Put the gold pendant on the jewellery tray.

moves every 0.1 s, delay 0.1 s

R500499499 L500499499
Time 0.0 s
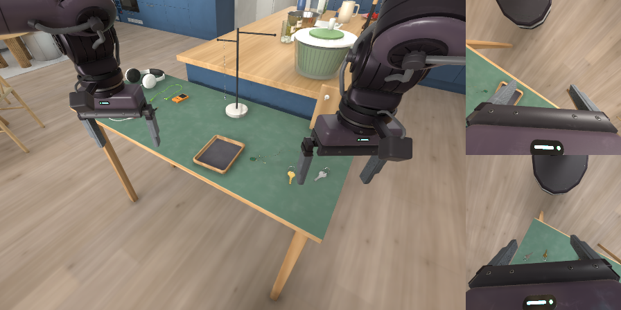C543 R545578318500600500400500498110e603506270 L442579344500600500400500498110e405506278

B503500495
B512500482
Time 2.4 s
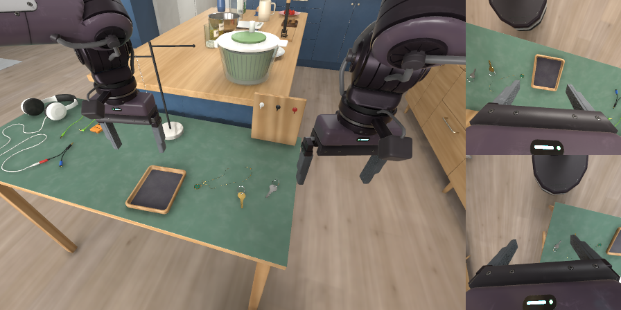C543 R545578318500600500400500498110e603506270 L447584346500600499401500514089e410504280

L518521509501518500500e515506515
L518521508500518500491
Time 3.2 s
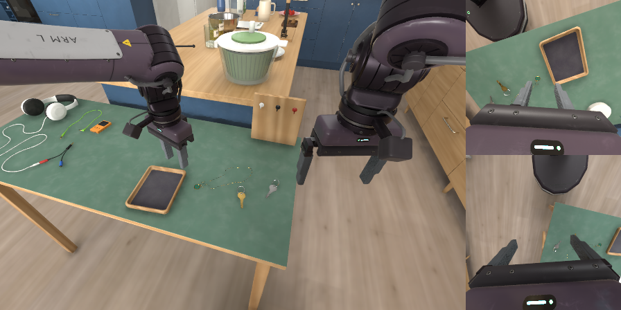C543 R545578317500600500400500498110e603506270 L463604354500600499423500564046e421512293

L516522507501517499500e514517514
L514523506500517499500e513519514
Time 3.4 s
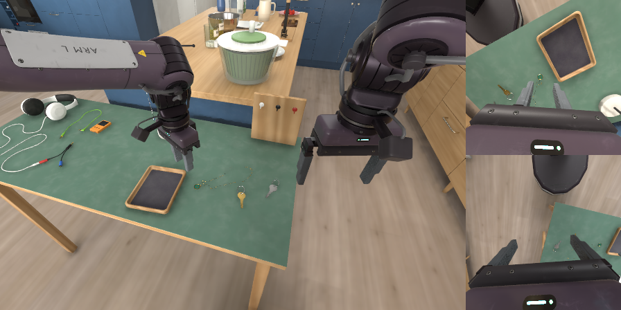C543 R545578317500600500400500498110e603506270 L467608356500600500433500574040e424515295

L512525505500518500500e513519513
L510526504501517500500e510521512
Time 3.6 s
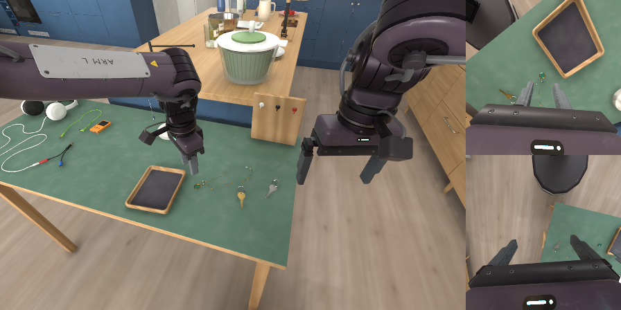C543 R545578317500600500400500498110e602506270 L469612357500600499440501580040e427519298

L506527502501513500500e506520510
L502526500501509500500
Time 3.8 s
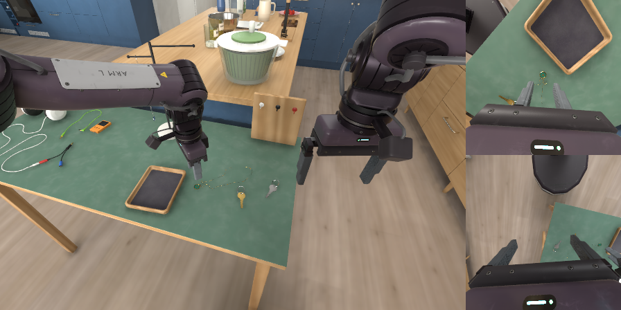C543 R545578317500600500400500498110e602506270 L472619358500600500452500588040e429523301

L500520499500505500500
L499514499
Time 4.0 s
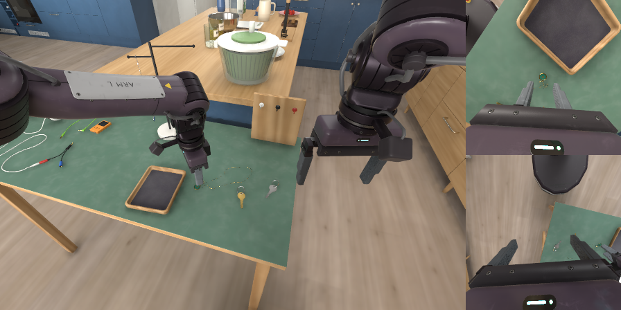C543 R545578317500600500400500498110e602506270 L472625359500600500458500591040e429527302

L499507499
hold
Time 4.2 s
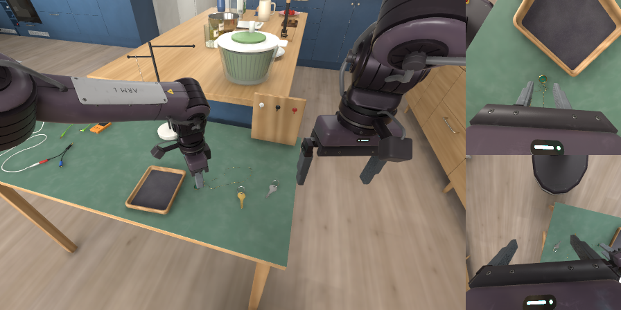C543 R545578317500600500400500498110e603506270 L472629359500600499460500592040e430529303

L499499499
hold
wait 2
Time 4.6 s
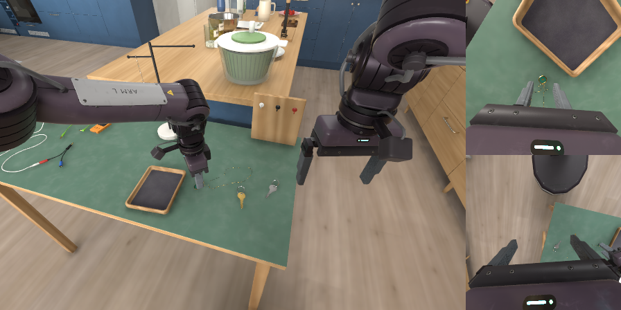C543 R545578317500600500400500498110e603506270 L472629359500600500460500591040e430529303

hold
L499498498
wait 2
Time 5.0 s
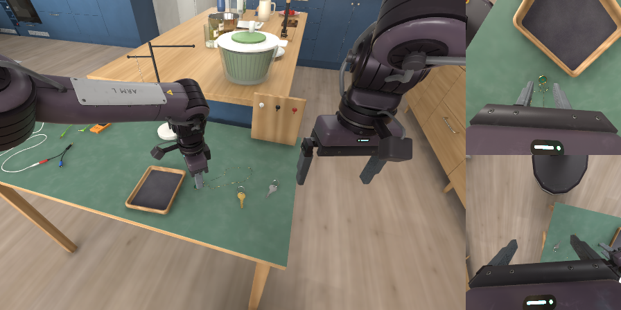C543 R545578317500600500400500498110e603506270 L472629359500600500460500591040e430529303

hold
L499501499500500500493
L498502498501501499500
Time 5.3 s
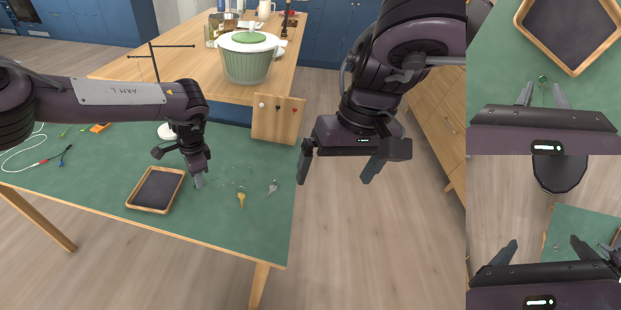C543 R545578317500600500400500498110e603506270 L472629359500600500460500591040e430529303

L498503498
L498503498
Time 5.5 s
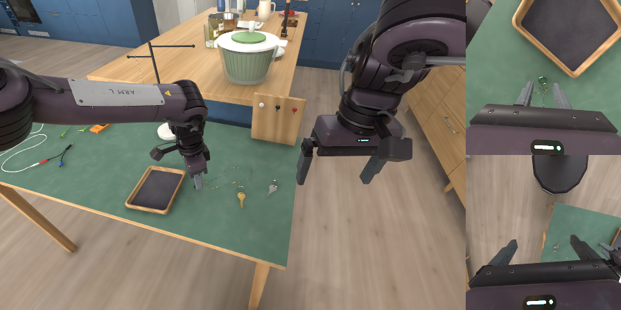C543 R545578317500600500400500498110e602506270 L472629358500600501460500592040e429529303

L498503498
L498503498
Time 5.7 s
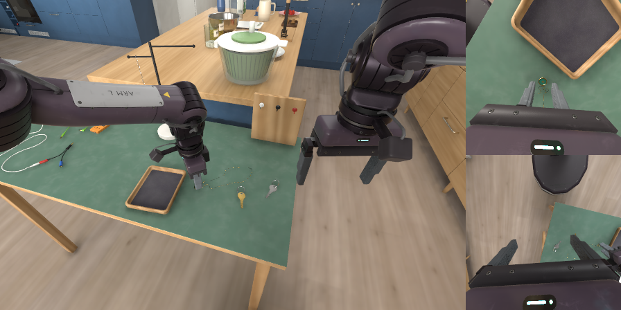C543 R545578317500600500400500498110e603506270 L471630358501600501460500592033e428529303

L499503498
L498504498
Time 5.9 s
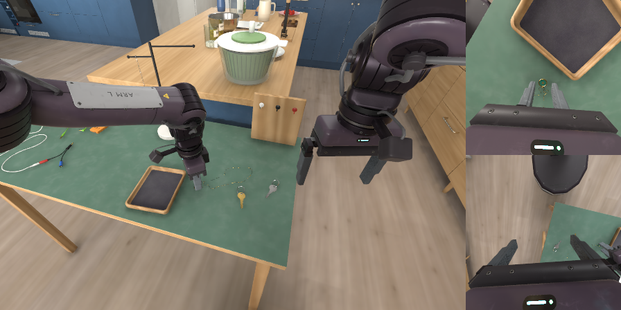C543 R545578317500600500400500498110e603506270 L471631358501600501460500592033e428530303

L498504498
L499504498
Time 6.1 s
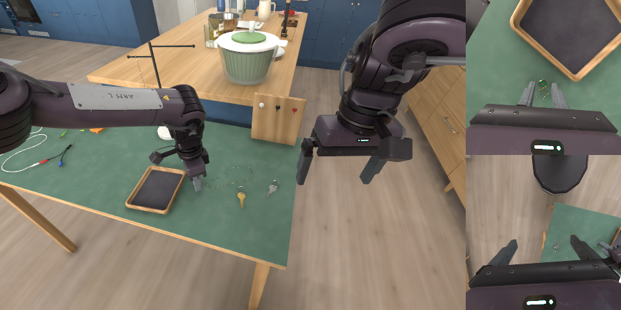C543 R545578317500600500400500498110e603506270 L471632358501600501460500592033e428530303

L499504499
L499504499
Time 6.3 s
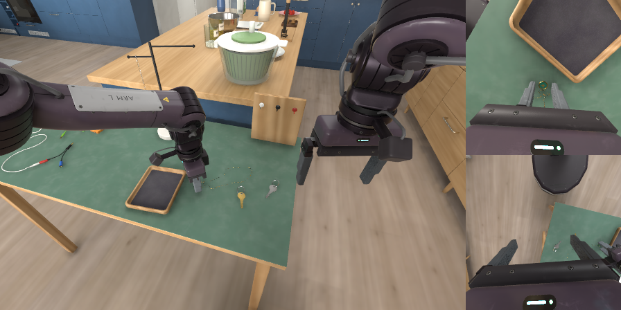C543 R545578317500600500400500498110e603506270 L471633358501600501460500592033e428531303

L500504499
L500504499
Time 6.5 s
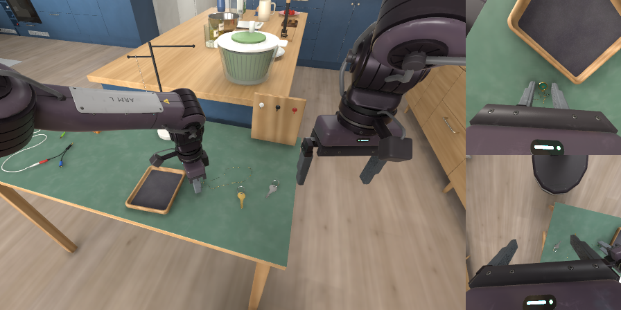C543 R545578317500600500400500498110e603506270 L471634358501600500460500592033e428532303

L500504499
L499499499
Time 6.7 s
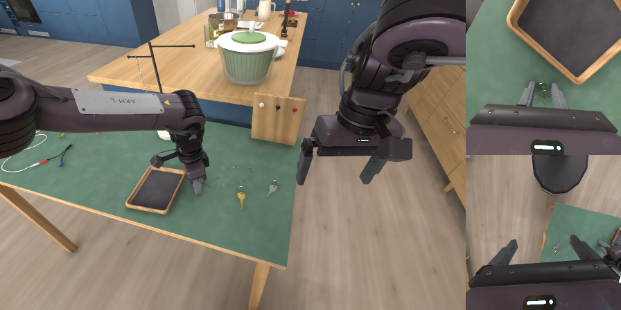C543 R545578317500600500400500498110e603506270 L471635358501600501460500592033e428532304

hold
hold
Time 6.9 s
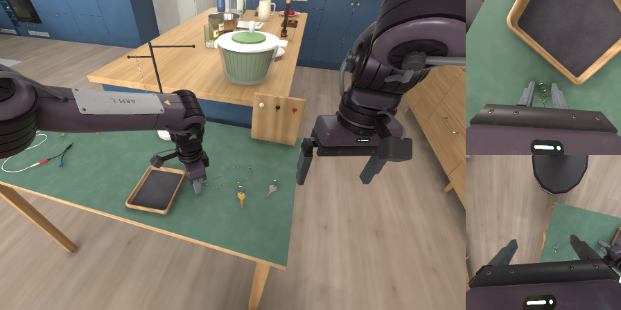C543 R545578317500600500400500498110e603506270 L471635358501600500460500592033e428532304

hold
L500499498
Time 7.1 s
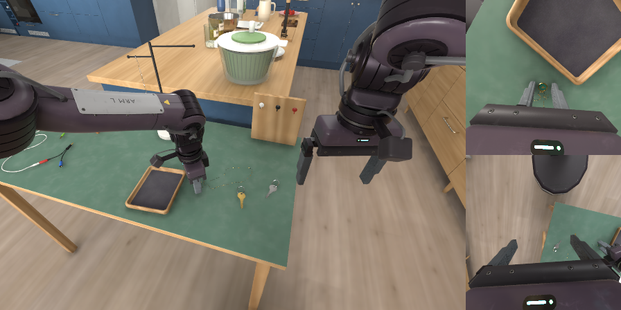C543 R545578317500600500400500498110e603506270 L471635358501600500460500592033e428532304

hold
L500499499500500500484
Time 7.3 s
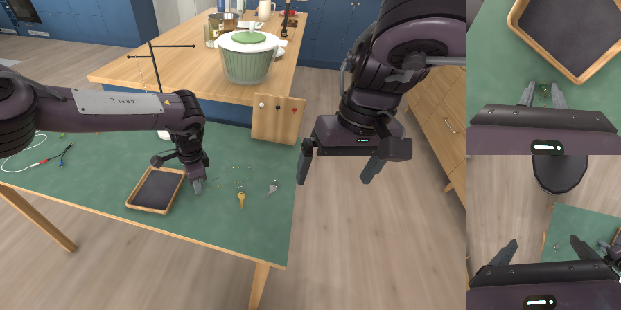C543 R545578317500600500400500498110e603506270 L471635358501600500460500592033e428532304

hold
L499500499
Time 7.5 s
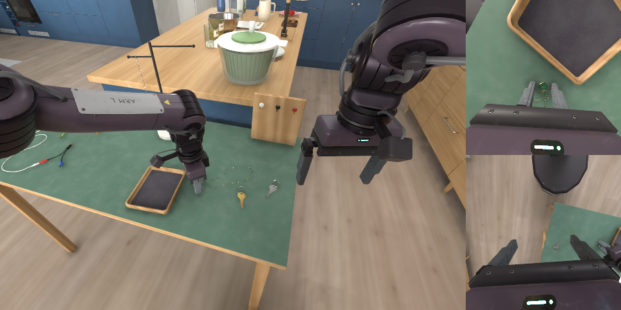C543 R545578317500600500400500498110e603506270 L471635358501600500460500592033e428532304

hold
hold
